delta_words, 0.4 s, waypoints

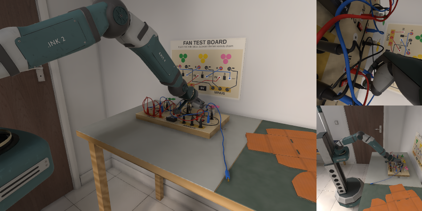R 218 303 849, 79 62 3, -4 0 100, 0, tips 18 36 106, 19 55 108, 7 45 62. Base. Camera 364, -1 31 95, 100 3 0

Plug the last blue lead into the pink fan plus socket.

R right 2 down 8 near 4 open 1t501513493i503487491m500500500 B500500501
